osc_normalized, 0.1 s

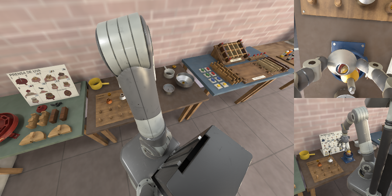R 456 -207 202, 2 0 -100, 93 -38 2, 50, tips 0 -40 176, 30 96 176, 0 34 178, -30 95 177. Base. Camera -4 109 792, 45 -39 -80, -65 -76 0

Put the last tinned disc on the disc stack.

[-0.009, -0.122, 0.005, 0.000, -0.006, 0.060, 0.54, 0.000, 0.000, 0.000, 0.000, 0.000, 0.000, 0.000, 0.000, 0.000, 0.000, 0.000, 0.000, 0.000, 0.000, 0.000]
